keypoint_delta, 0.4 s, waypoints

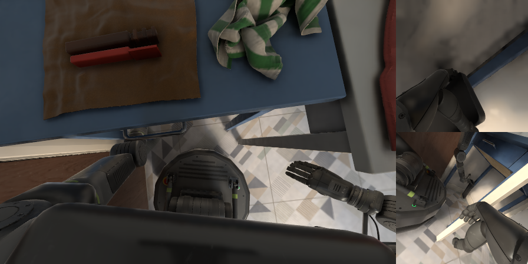R 351 532 -129, -19 98 10, -87 -21 45, 50, tips 15 14 124, 21 79 125, 4 79 125, -13 79 122, -27 82 110. L -397 662 378, 11 7 99, 99 0 -11, 96, tips 16 26 116, 21 -117 117, 4 -115 120, -12 -115 117, -29 -110 98. Base. Head 5 55. Camera 970, -5 100 8, 100 5 0

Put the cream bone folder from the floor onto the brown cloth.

R500500500t500500500i500500500m500500500r500500500l500500500 L501505501500499500500499500t495482506i499522507m501514502r501512504l500500500 B500500500
